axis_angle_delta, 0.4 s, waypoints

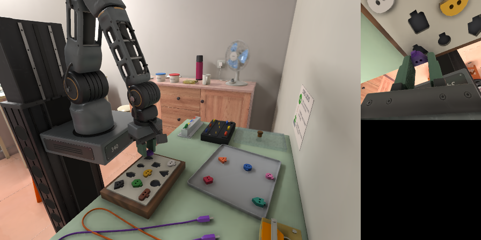R 307 -43 63, -8 4 -100, -41 -91 0, 26. Base. Camera 586 -482 377, -31 87 -39, 94 33 -2

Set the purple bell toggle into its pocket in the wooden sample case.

position: -0.2 -0.1 -0.8; rotation: 0.48 0.36 -0.80 0.5; gripper: 0.0
base: 0.0 0.0 0.0
